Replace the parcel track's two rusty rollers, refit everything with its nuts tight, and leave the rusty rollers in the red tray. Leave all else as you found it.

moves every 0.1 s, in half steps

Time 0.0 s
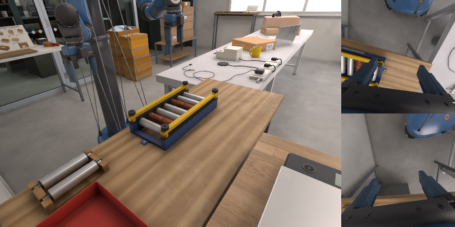C531 R404571437500600500553500585094e382536510 L499551492500600500553500585094e463518559

hold
B501499500
B504497499
B507494499
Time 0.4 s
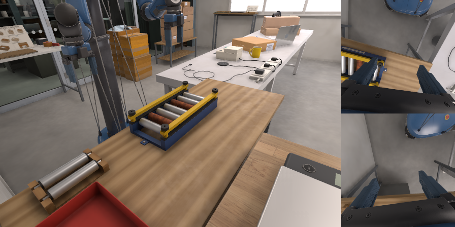C531 R404570436500600500553500585094e382536509 L499551491500600500553500585094e463518558

B511490499
B515487498
B519484497
B521481496
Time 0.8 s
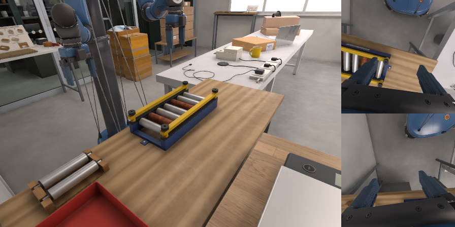C531 R406570427500600500553500585094e384536502 L501551481500600500553500585094e466518550

B524479496
B527477496
B529475496
B531473496
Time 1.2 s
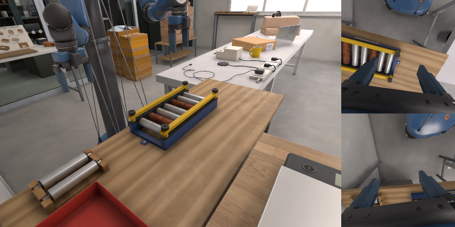C531 R409570411500600500555500584094e388536487 L505551464500600500555500584094e470518534

B533471495
B535469495
B536469495
B536468494
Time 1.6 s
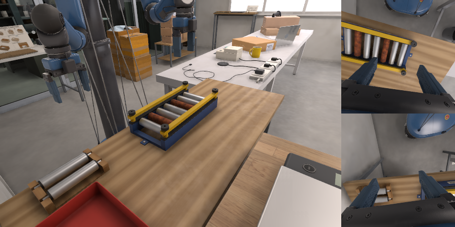C531 R412571391500600500556500583094e393536467 L509551442500600500556500583094e475518513

B536468494
B537467495
B537468495
L500500500 B536468494
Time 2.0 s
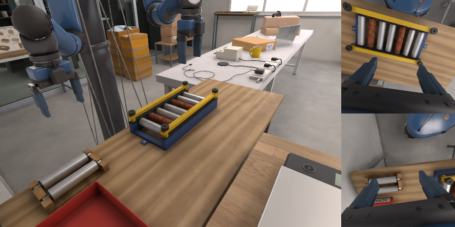C531 R415571369500600500557500582094e397536446 L513551419500600500557500582094e480518491

B535469494
B534471495
R499498502 B533472495
B530474496
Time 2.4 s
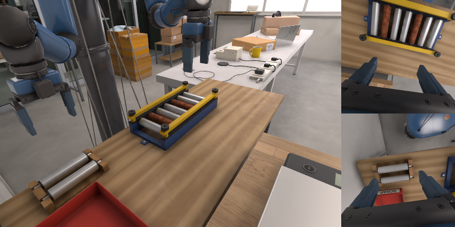C531 R418571350500600500559500581094e401536427 L516552398500600500559500581094e485518470

B528476496
B525478496
B523480496
B520483497
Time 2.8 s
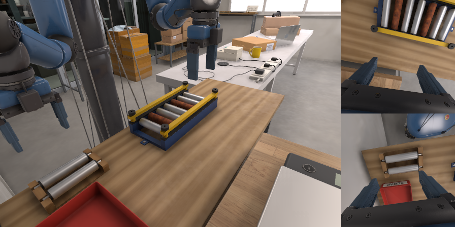C531 R420571336500600500560500580094e404536412 L519552383500600500560500580094e488518454

B516486498
B512489498
B509492499
B506495499
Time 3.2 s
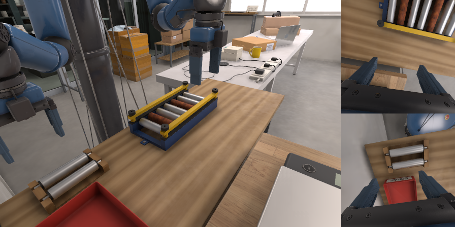C531 R421571329500600500560500580094e405536404 L520552376500600500560500580094e490518446

hold
hold
hold
R521502515500520500460 L507508522500522500460
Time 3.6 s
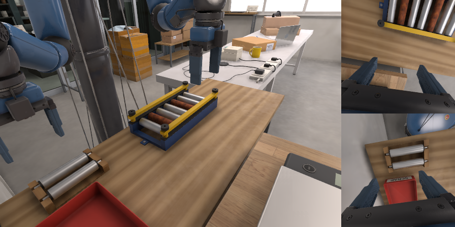C531 R421571329500600500562500579094e405536404 L520551376500600500562500579094e490518445

R546508528500542500460 L516520539500546500460
R567512541500560500460 L524530559500566500460
R582512551500574500460 L527536574500582500500
R588512556500580500460 L529538580500588500460
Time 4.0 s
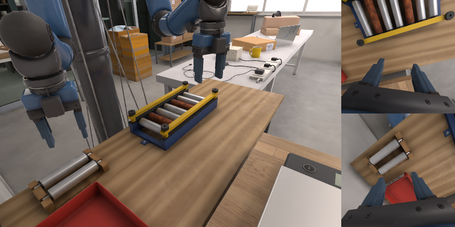C531 R437573339499600500592501540055e404536408 L525559390500600500594500535057e489524456

R588514556501582498473 L529538580500590500470
R585514553499580497500 L527538579500590500500
R585514553499580497500 L528538577500588500500
R587516553501582498500 L528538577501590498500
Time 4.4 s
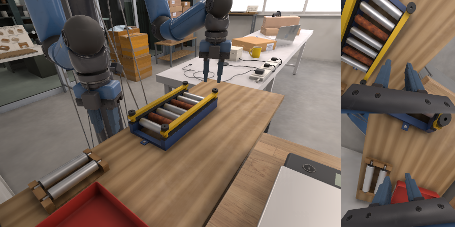C531 R456577351500600499598500480034e404536409 L532567408499600499595500468034e487530469

R590516553501582498500 L528538577501590498500
R589514554501582498500 L529538580501590498500
R591514555501582498500 L531540581500592500500
R589514554501582498500 L529538580500590500500
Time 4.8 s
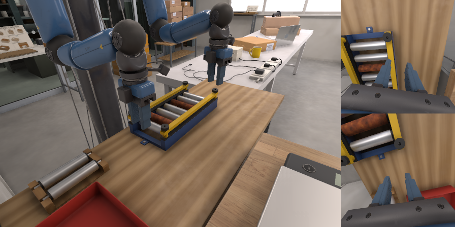C531 R476580363499600500567500426034e409536406 L538576425499600499552500415034e483533480

R581512548501574498500 L526534572501582498500
R567510541501562498500 L522528558501570498500
R550508530501546498500 L516522544503554499500
R533504519500532500500 L510514530501536498500
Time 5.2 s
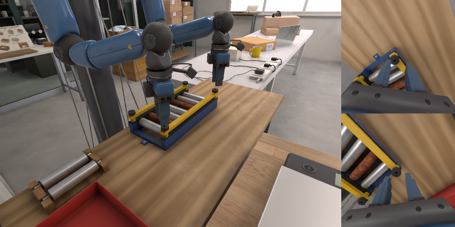C531 R489582371499600500531500405034e416535403 L543582437500600500507500400034e481535486

R518502509500516500500 L503508515500518500500
hold
R500498500501500498500
R498498499
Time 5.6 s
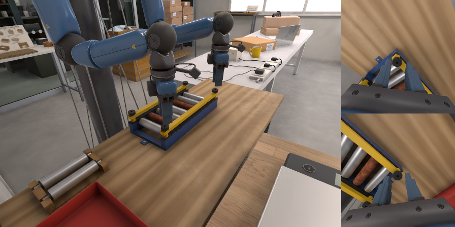C531 R491582372500600500527500404034e418535403 L543583438500600500502500400034e480535486

hold
hold
R497512501 L499510502
R495530502 L496528503
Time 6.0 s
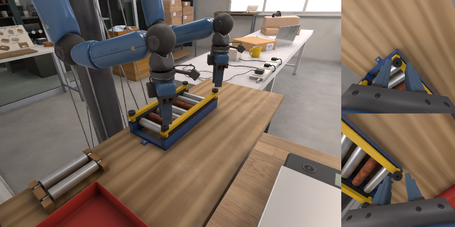C531 R490584372500600500527500404034e417535403 L543584439500600500503500400034e480535487

R495540502 L494538504
R497538501 L495538502
R499526502 L497526501
R499510502 L499510502
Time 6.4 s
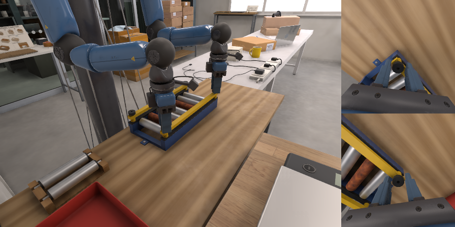C531 R489591372500600500527500404034e416535404 L542591439500600500503500400034e479535487

hold
R500500500500500500481 L500500500500500500481
hold
hold
R500498500
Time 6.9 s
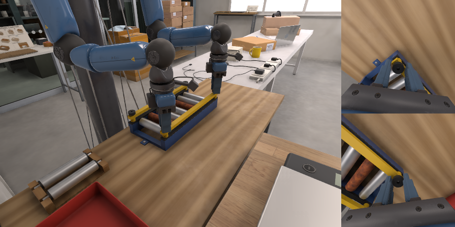C531 R489592372500600500527500404026e416535404 L542591439500600500503500400034e479535487

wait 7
R500496500
hold
hold
R500496500500450500500 L499498502500450500500
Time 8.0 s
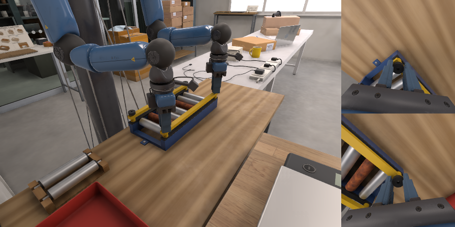C531 R489592372500600500532500405025e416535404 L542591439500600500508500400026e479535487

R500496500500400500500 L499498502500400500500
R500496500500386500500 L500498500500384500500
R500496500500384500500 L500498500500384500500
R500496500500382500500 L500498500500384500500
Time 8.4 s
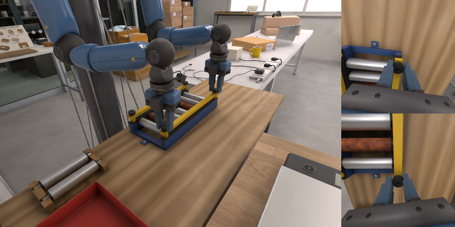C531 R489592372500600500593500464025e416535404 L542591439500600500582500442026e479535488

R500496500500382500500 L500498500500382500500
R500496500500384500500 L501498498500382500500
R501496498500384500500 L501498498500384500500
R503496499500382500500 L503498499500384500500
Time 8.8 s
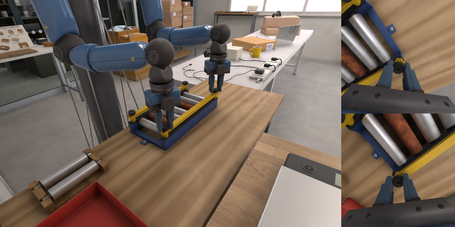C531 R489592372500600500587500550025e416535404 L542591439500600500596500527026e478535488

R503496499500382500500 L503498499500382500500
R503496499500382500500 L503498499500382500500
R503496499500382500500 L503498499500382500500
R503496499500384500500 L504498500500384500500
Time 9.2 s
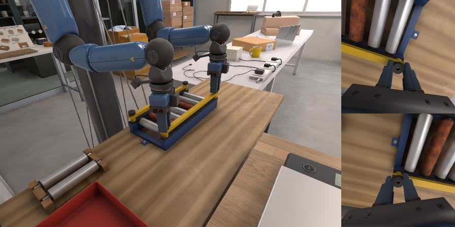C531 R489592372500600500515500599025e416535404 L541591439500600500538500592026e478535488

R502496501500384500500 L504498500500384500500
R502496501500384500500 L504498500500382500500
R502496501500382500500 L504498500500382500500
R502496501500382500500 L506498501500382500500
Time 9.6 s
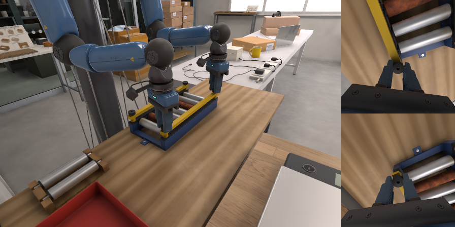C531 R489592372500600500432500573025e416535404 L541591439500600500452500588026e478535488

R502496501500382500500 L505498503500382500500
R502496501500384500500 L505498503500384500500
R502496501500384500500 L505498503500384500500
R502496501500382500500 L503498504500382500500
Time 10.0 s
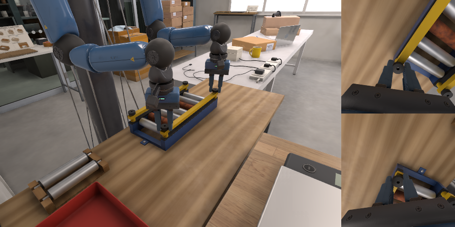C531 R489591372500600500400500493025e416535404 L542591439500600500402500517026e478535488

R501496503500382500500 L503498504500382500500
R501496503500384500500 L503498504502382501500
R501496503500392500510 L503498504502392501510
R501496503500432500509 L503498504500432500508
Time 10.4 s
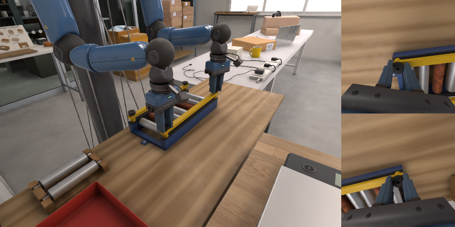C531 R489591372500600500437500422026e416535404 L542591439500600500420500440026e479535488

R501496503500476500500 L501498503500476500500
hold
hold
R498500499
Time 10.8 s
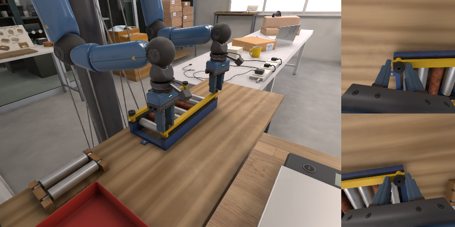C531 R490591372500600500441500419034e416535404 L542591439500600500423500436034e479535488

hold
hold
hold
hold
R500500500500548500500 L499498502500548500500
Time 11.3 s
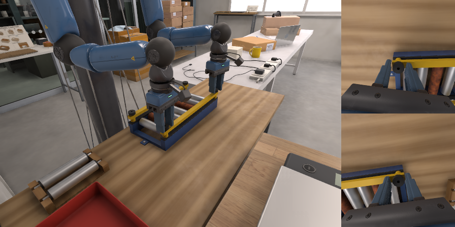C531 R490591372500600500441500420034e416535404 L542591439500600500423500436034e479535488

R500500500500598500500 L500498500500598500500
R500498500500616500500 L500500500500616500500
R500498500500618500500 L500500500500618500500
R500500500500618500500 L500500500500618500500
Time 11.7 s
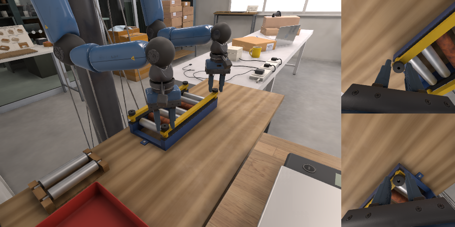C531 R490591372500600500401500488034e416535404 L542591439500600500401500513034e479535488

R500500500500616500500 L500500500500616500500
R499500502500616500500 L500500500500616500500
R500500500500618500500 L500498500500616500500
R500500500500618500500 L500498500500618500500
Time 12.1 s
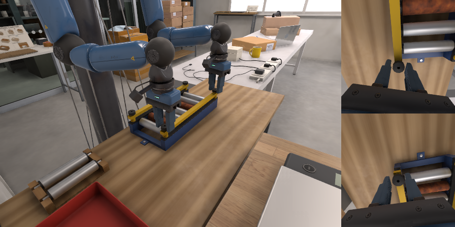C531 R490591372500600500429500570034e416535404 L542591439500600500448500585034e479535487

R498498499500616500500 L499500502500618500500
R500498500500616500500 L499500502500616500500
R500500500502616501500 L500500500500616500500
R500500500500618500500 L500500500500618500500
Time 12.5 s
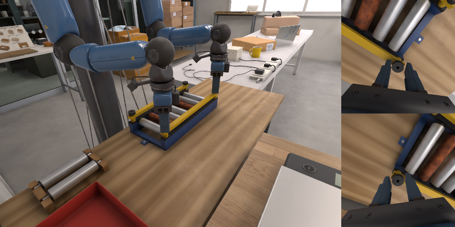C531 R490591372500600500510500600034e416535404 L542591439500600500534500594034e478535488

R500500500500618500500 L500498500500618500500
R499498502500616500500 L500498500500616500500
R500498500500616500500 L500500500500616500500
R500500500500618500500 L500500500500618500500
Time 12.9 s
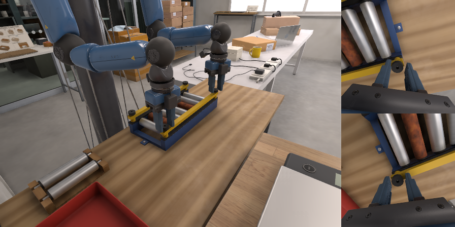C531 R490591372500600500584500554034e416535404 L542591439500600500595500532034e478535488

R500500500500618500500 L500500500500618500500
R500500500500616500500 L500500500500616500500
R500500500500616500500 L500500500500616500500
R500498500500618500500 L499498502500618500500
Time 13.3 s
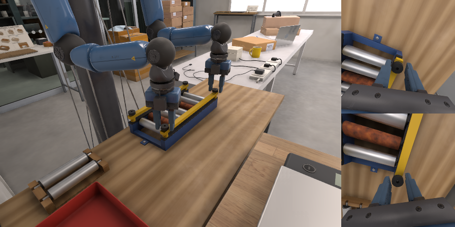C531 R490591372500600500595500468034e416535404 L542591439500600500584500446034e479535487

R500498500500618500500 L499498502500616500500
R500500500498616499500 L498500499500616500500
R500500500498616499500 L498500499500618500500
R499498502500616500500 L500498500500618500500
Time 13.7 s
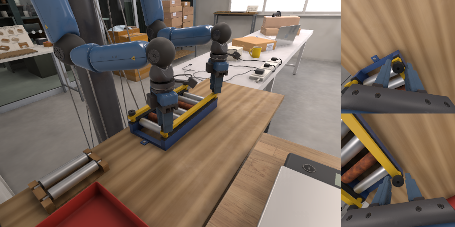C531 R490591372500600500534500406034e416535404 L542591439499600500510500400034e479535487

R499498502500608500481 L500498500498608499481
R500500500500568500500 L500500500498566499500
R500500500500516500500 L500500500500514500500
R500500500500454500500 L500500500500454500500
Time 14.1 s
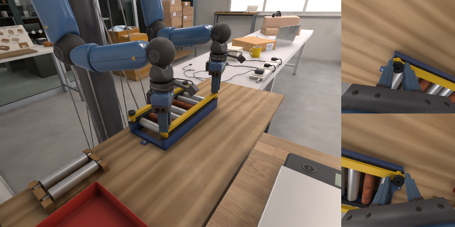C531 R489591372500600500484500401026e416535404 L542591439500600500461500408024e479535488

R500500500500404500500 L501500503500406500500
R500498500500386500500 L501500503502386501500
R500498500500384500500 L500500500502382501500
R500498500500382500500 L500500500500382500500
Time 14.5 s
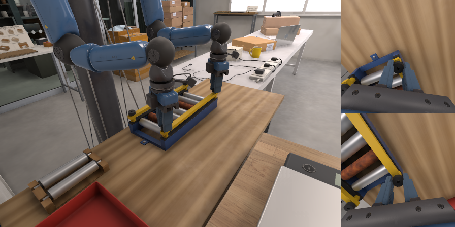C531 R489591372500600500560500420026e416535404 L542591439500600500539500408024e478535488

R500498500500382500500 L500500500502384501500
R500498500500384500500 L500500500502384501500
R500498500500384500500 L500500500500384500500
R500498500500382500500 L502500501500382500500
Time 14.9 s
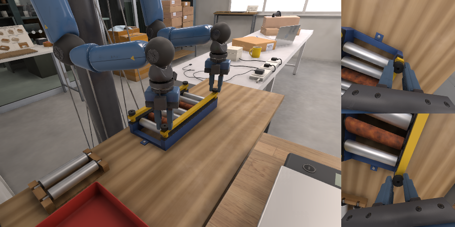C531 R489591372500600499600500497026e416535404 L542591439500600500596500472024e478535488

R503498499500382500500 L503500499500382500500
R503498499500384500500 L503500499500384500500
R503498499500384500500 L503500499500384500500
R503498499500382500500 L503500499500382500500
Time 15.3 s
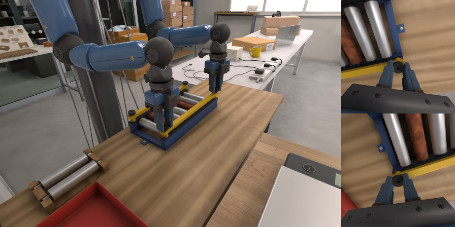C531 R489591372501600500565500576026e416535404 L542591439500600500582500558024e478535488

R503498499500382500500 L503500499500382500500
R502498501500384500500 L504500500500382500500
R502498501500384500500 L504500500500384500500
R502498501500382500500 L504500500500382500500
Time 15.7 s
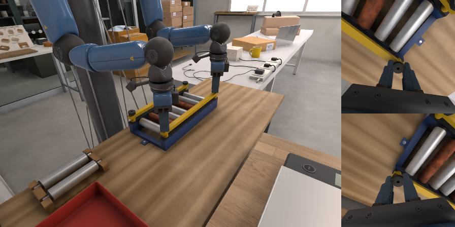C531 R489591372500600500481500598026e416535404 L541591439500600500506500600024e478535488

R502498501500382500500 L504500500500382500500
R502498501500384500500 L504500500500384500500
R502498501500384500500 L504500502500384500500
R502498501500382500500 L504500502500382500500
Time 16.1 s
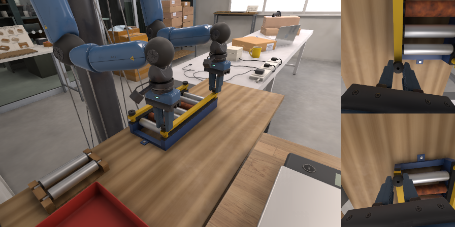C531 R489591372500600500412500547026e416535404 L541591439500600500426500567024e478535488

R502498501500382500500 L504500502500382500500
R502498501500384500500 L504500502500382500500
R501498503500384500500 L503500504500382500500
R501498503500382500500 L503500504500384500500
